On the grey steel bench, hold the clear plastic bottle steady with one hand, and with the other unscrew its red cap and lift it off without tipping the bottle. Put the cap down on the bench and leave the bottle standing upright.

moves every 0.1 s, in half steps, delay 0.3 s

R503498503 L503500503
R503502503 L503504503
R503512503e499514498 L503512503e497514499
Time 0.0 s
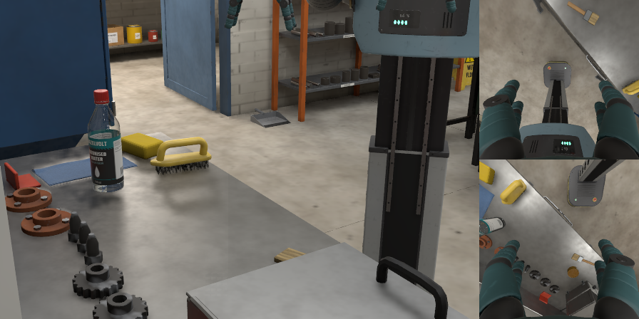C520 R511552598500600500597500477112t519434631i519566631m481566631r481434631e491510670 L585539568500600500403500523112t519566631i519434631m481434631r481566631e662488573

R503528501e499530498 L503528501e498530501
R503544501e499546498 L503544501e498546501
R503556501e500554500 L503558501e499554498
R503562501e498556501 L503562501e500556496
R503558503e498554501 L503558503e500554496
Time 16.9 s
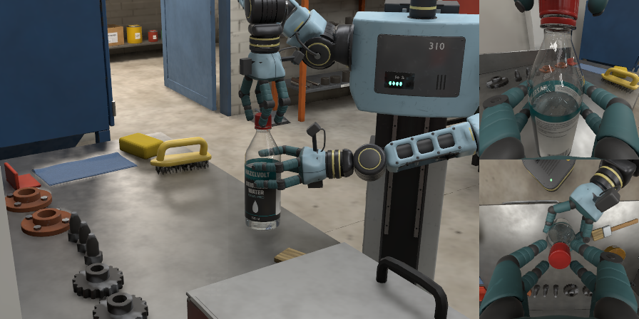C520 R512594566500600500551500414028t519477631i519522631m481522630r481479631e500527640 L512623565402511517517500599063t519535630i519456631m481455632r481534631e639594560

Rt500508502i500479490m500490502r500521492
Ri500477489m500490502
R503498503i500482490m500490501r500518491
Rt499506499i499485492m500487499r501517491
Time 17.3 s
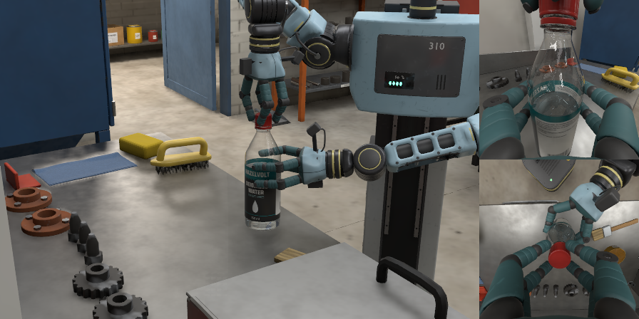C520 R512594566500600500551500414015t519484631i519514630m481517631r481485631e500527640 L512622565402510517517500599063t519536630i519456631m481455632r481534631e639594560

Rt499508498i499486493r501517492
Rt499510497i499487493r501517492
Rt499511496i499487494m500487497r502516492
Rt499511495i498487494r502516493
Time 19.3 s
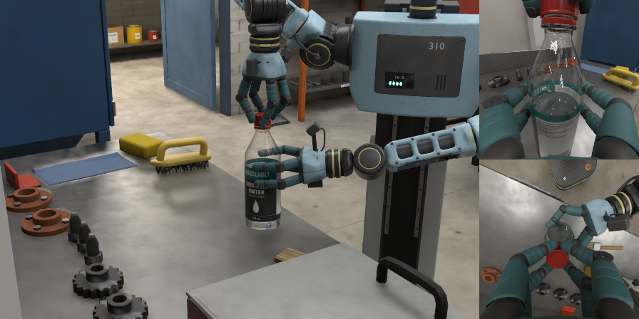C520 R512594565500600499584500445002t519491630i519509628m481511635r481484631e497530641 L512622565402511515515500599063t519536630i519457631m481455632r481534631e640596560

R504498505502474499500t499496505m500494498r500521491
Rt496493504e493510494
Rt493491502i500490495m500497499
Rt491489500i500489495r500519492
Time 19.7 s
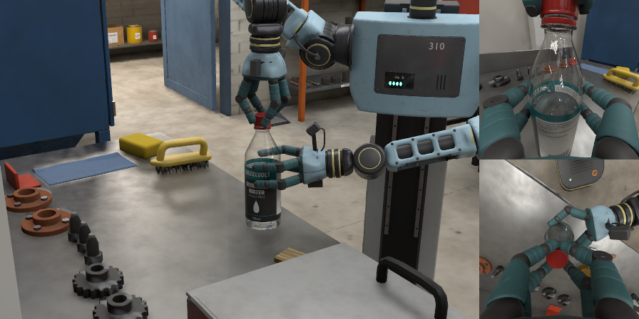C520 R512594565500600499592500460000t521493631i519509628m481510635r481483631e496531641 L512622565402511515515500599063t519536630i519457631m481455631r481534631e640596560

hold
R501498504502494499500
R501498504502484499500
R503498503502474499500
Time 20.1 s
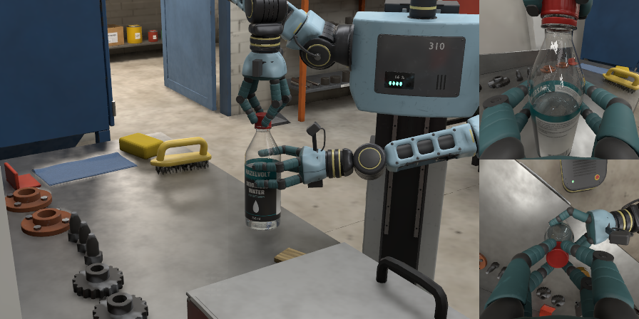C520 R512594565500600500593500463008t518486633i519510628m481509635r481485630e496532640 L512622565402511515516500599063t519536630i519457631m481455631r481534631e640595560

R503498503500466500500t507518495
R504498505500464500500t508519495i500486494m500498499r500515493
R504498505500462500500t506517495i500485493m500499500r500514494
R504500505500464500500t502509497i500482492m500501500r500510495
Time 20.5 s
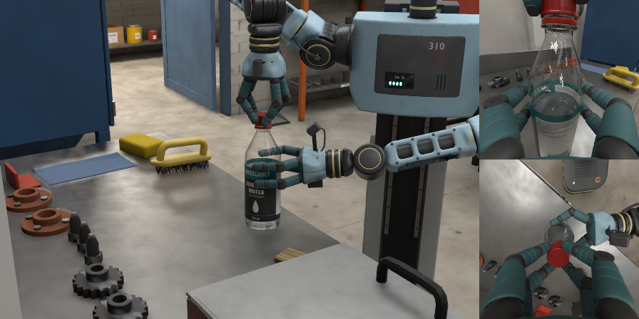C520 R512594565500600500596500471015t514480633i519512629m481509634r481488630e495533640 L512622565402511516516500599063t518536630i519457631m481455632r481534631e640595560

R503500503500474500500t499506498i501481491m500505501r500508496
Rt499505499i501480491m501509503r500505498
hold
hold
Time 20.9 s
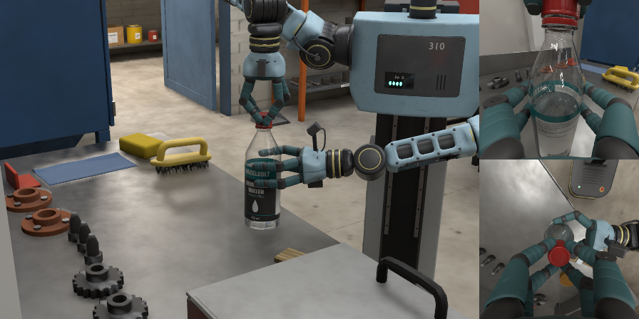C520 R512594565500600500600500491010t522488632i519515630m481506634r481492628e495534640 L512622566402510516517501599063t518536630i519457631m481455632r481534631e640595560

Ri500482492m500500501r500507497
R501500504501494502500r500508497
R501500504501472502500
R501500504500444500500
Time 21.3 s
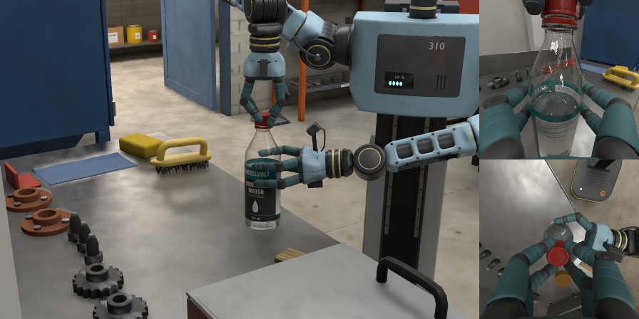C520 R512594565500600500600500495010t522487633i519513629m481514637r481491629e495534640 L512622565402510516517501599063t518536630i519457631m481455632r481534631e639595560

R503500503500410500500r500509496
R501498504500384500500t499504499m500497500r500511495e485524495
R503498503500368500500
R503498503500364500500m500496500
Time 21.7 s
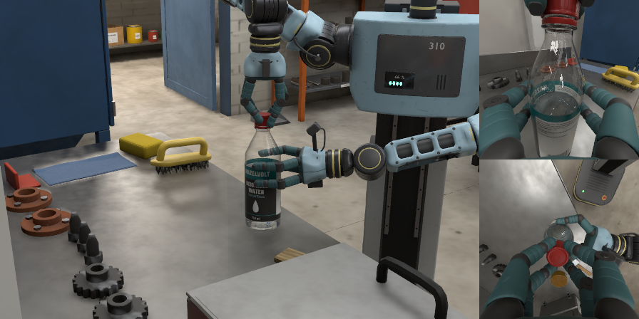C520 R512594565500600500599500514007t522490632i519513629m481512637r481489630e494535640 L512622565402511516517501599063t518536630i519457631m481455632r481534631e639595560

R503498503501362502500m500500501
R503498503501362502500t499497501i500486493r500517493e490520491
R503496503501362502500t498496502m501503501
R501496502500362500500t498494502i500487494m501503501
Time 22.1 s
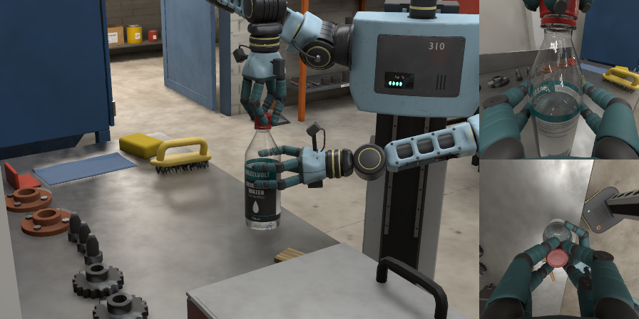C520 R512594566500600500563500577000t523495631i519510629m481509637r481484631e491539640 L512623565402511516516500599063t519536630i519457631m481455632r481534631e639595560

R503496501500362500500m501501500r500518492
R503498501500362500500e493516492
R505498502501362502500m500497499
R503498503500362500500t499499500m500494499
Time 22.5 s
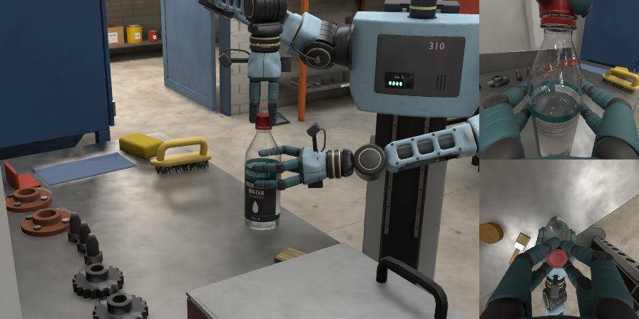C520 R512594566500600500488500599001t522492632i519510628m481511638r481484631e490542639 L512623565402510516516499599063t519536630i519457631m481455632r481534631e640595560

R503496503500362500500i500485493m500493499r500517493
R503496503500362500500t499500500m500496500r500515494e494516496
R505496502500362500500t498497501m501500500
R505496502500360500500t498496502i500485492m501506502r501515494
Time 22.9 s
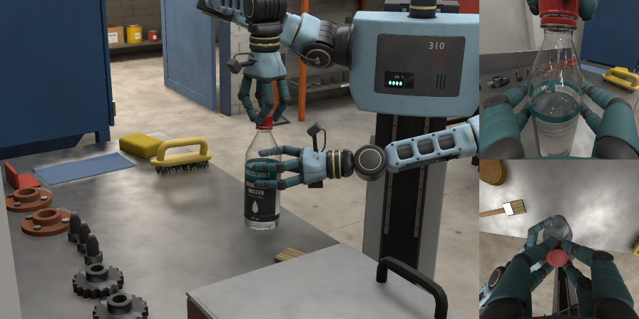C520 R512594566500600500420500560002t523492632i519511629m481508637r481485630e489544638 L512622565402510516516499599063t519536630i519457631m481455632r481534631e640595560

R505496502500360500500
R505496502500360500500t496491504m500513504e496512495
R505498502500360500500t496487505m499510503r499516493 Li500553480m500554480
R503500503500360500500t497483507m499510503r499515494
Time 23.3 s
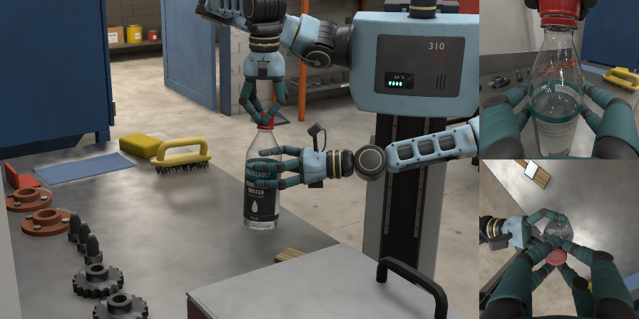C520 R512594566500600501401500485000t525499629i519510629m481501636r481485631e488546638 L512622565402509515516500599063t519536630i519457631m481455632r481534631e640596561

R503500503500360500500t498490504m499494498r499519492
R503500503500364500500t499499500m498485495r498521491
R506498504500378500500t499507497m497485496r498517493e496512495
R504496505500400500500
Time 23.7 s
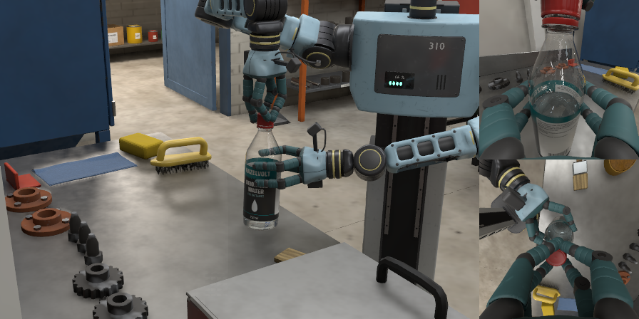C520 R512593565500600500442500418001t523491632i519509628m481510639r481484631e487548637 L512622566402509516516501599063t518536630i519457631m481456631r481535631e640596561

R504490505500436500500t497502500m500494499
R504484505502466499500t497497501m500499500r500515494
R506482504t496494502i500484492m501504501r500514494
Rt496493503m501508502r500512495
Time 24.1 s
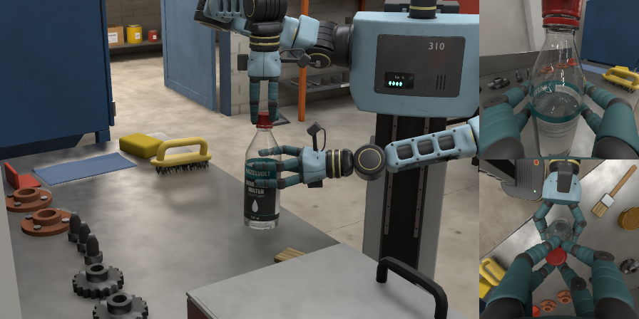C520 R512594565499600500506500400000t525497630i519511628m481499636r481487630e487549637 L512622566402510516516501599063t518537630i519458631m481456631r481535631e640596560

R506488504t496492503m501511503r500511495
Rt496491504m501513504r500510496
hold
R506490504
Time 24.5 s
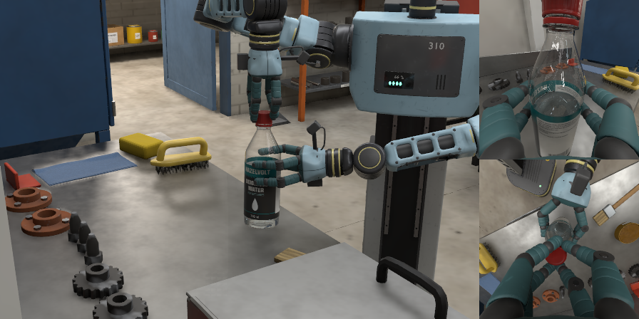C520 R512593565500600501514501401000t525497630i519511628m481499636r481488630e487549636 L512622566402510516516502599063t518537630i519458631m481456631r481535631e640596560

R506498504
R506504504
R506504504
hold
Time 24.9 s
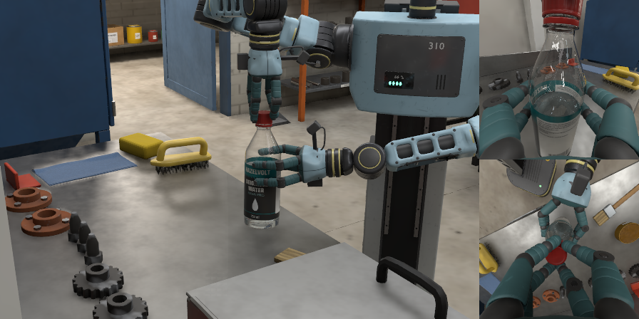C520 R512593565500600501514501401000t526496631i519511629m481500637r481488630e487549637 L512622566402510516516502599063t518537630i519458631m481456631r481535631e640596560

R504500505
hold
hold
Rt499481501i500514500m500514503r500485500
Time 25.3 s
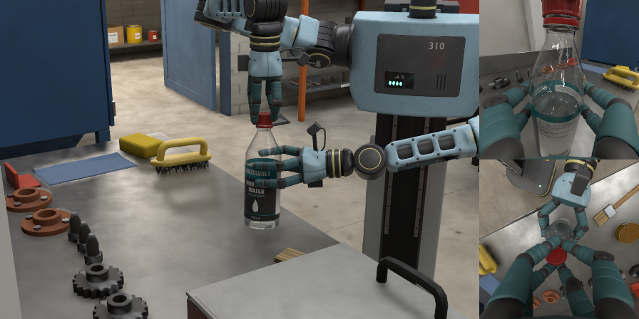C520 R512594565499600501514501401000t526496631i519511628m481500637r481488630e487549637 L512622566402510515516502599063t518537630i519458631m481456631r481535631e640596561

Rt499474502i500515501m500511502r500486500
Rt494476501i500518502
Rt493474498i500522502m500511502r500483500
Rt496482498i500521500m500511501r500489500
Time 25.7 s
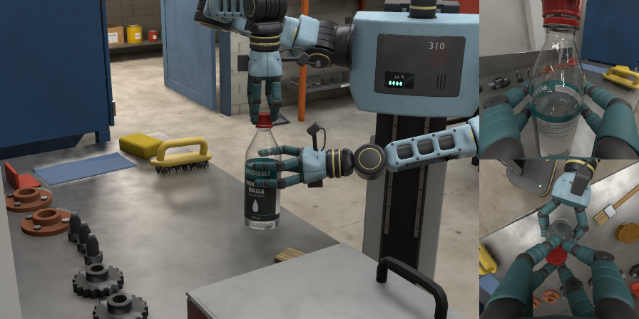C520 R512594566499600501514501401012t525488631i519516629m481501638r481484630e487549637 L512622565402510515516502599063t518536630i519458631m481456631r481535631e640596560

Rt500491500i500511500m500511501r500493501
Rt501500500i500501499m500511500r500499500
Rt501503501m500511500
Ri500496500m500511499r500501500
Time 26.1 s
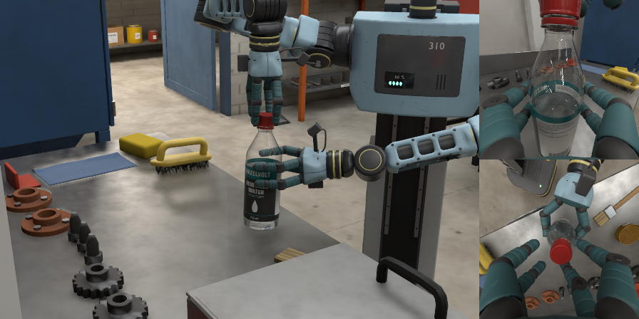C520 R512594566500600501515501401065t519459631i519539630m481509639r481467630e487549637 L512622565402510517517500599063t519536630i519457631m481456631r481535631e640595560

Rm500511498
Rt499500500m500510498
Ri500500501m500510498
Ri500500501m500510497
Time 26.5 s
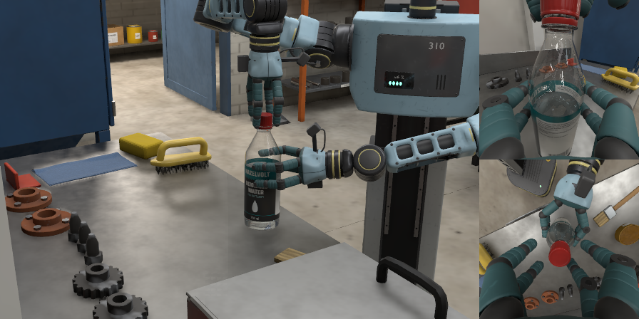C520 R512594566500600501515501401061t520461632i519538630m481522638r481467631e487549637 L512623565402510517517500599063t519536630i519457631m481456631r481535631e639594560

Rm500510497
Rt499499499m500506496
R503498501m500500497
Rm500496497
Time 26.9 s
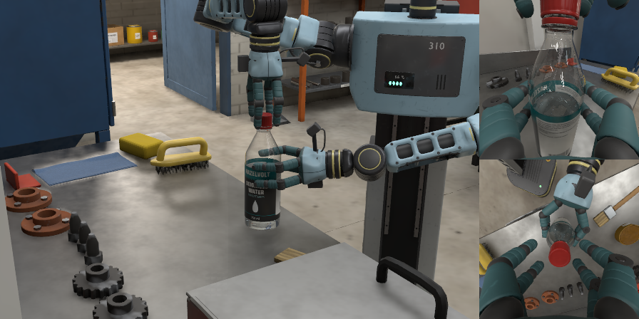C520 R512594566500600501515501401061t519461632i519537631m481533636r481468631e487549637 L512623565402510517517500599063t519536630i519457631m481456631r481535631e639594560

hold
hold
R503500501498546501500t500506500i500494500m500494499r500505500
R503500501498592501500t500512500i500488500
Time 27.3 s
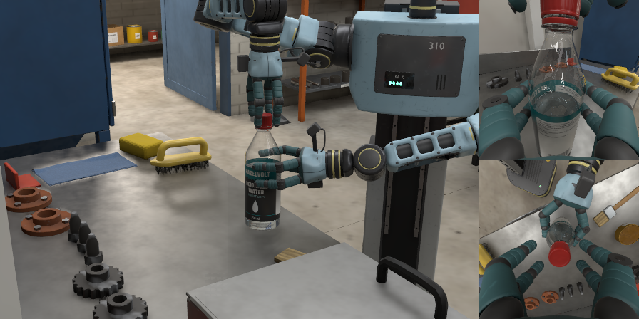C520 R512594566500600501515501401061t519460631i519537631m481534632r481468631e487549637 L512623565402511517517500599063t519536630i519457631m481456631r481535631e639594560

R503500501498628501500t500512500i500488500m500495500e502496499
R504498500498638501500t500512500i500495500m500495500r500505500
R504500500498640501500t500505500i500495500m500495500
R504500499497640499500t500504500r500505500
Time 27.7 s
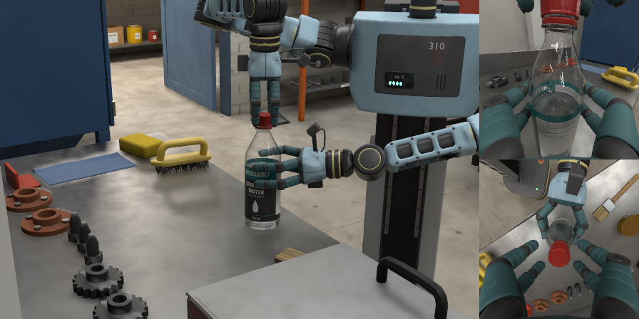C520 R512594565500600500484500401047t519468631i519530631m481529631r481471631e487548637 L512623565402511517517500599063t519536630i519457631m481456631r481535631e639594560

R502500499499640498500t500509497i500483495m500484495r500515496
R502500499499640498500t500502500i500498500m500499500r500502500e504492499
R501498502500640500500t500512497i500482494m500482494r500517494 Lt500466491i500553481m500553481
R501498502500640500500t500497502i500506502m500506502r500494502
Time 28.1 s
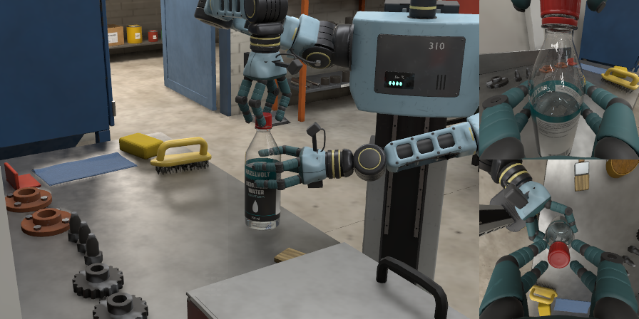C520 R512594565500600500417500445032t519476631i519524631m481524631r481476631e488547637 L512623565402511517517500599063t519536630i519457631m481456631r481535631e639594560

R501498502500640500500r500493502e504490500
R501498502498640501500i500511503m500510503r500490503
R501500502500640500500i500506501m500505501
R500498504500640500500i500502500m500501500r500499500
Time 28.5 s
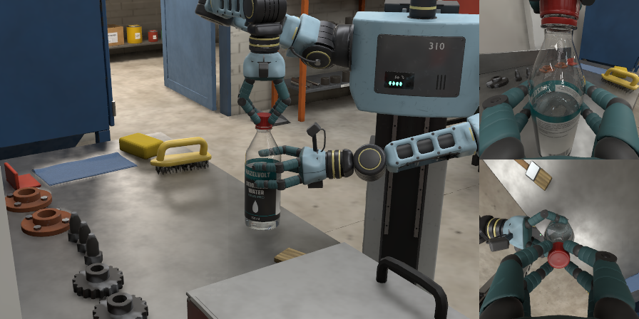C520 R512594565500600500403500524017t519482630i519515629m481517630r481483630e489545638 L512623565402510517517499599063t519536630i519457631m481456631r481535631e639594560

R500498504500640500500e505490502
R501498504500640500500
R502498506500640500500r500501500
R502498506500632500500
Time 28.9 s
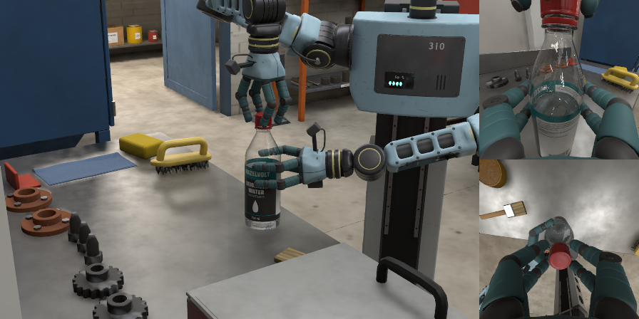C520 R511594565500600500452500588030t519477631i519523631m481524631r481475631e490543639 L512623565402510517517500599063t519536630i519457631m481456631r481535631e639594560

R502498506500594500500
R503498503
hold
hold
